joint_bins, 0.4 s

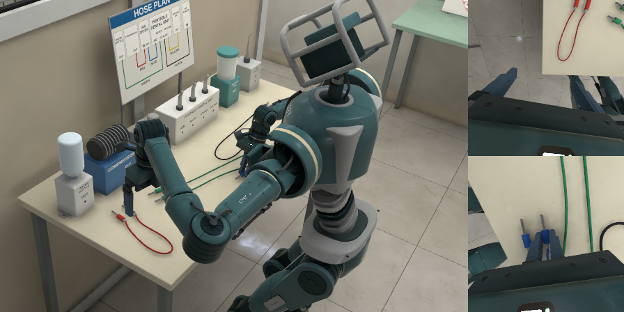R joints 42 53 -71 126 59 -69 -11, 328 -123 815, 7 34 -94, 98 -19 1, 14. L joints 122 94 -105 124 -83 102 -159, 317 401 1038, 4 -1 -100, -19 -98 0, 110. Torso joints 398. Base. Camera -397 1269 1977, 40 -72 -57, -84 -53 8

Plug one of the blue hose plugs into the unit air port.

129 128 129 129 129 127 128 0 128 128 128 128 128 128 128 255 128 128 128 128
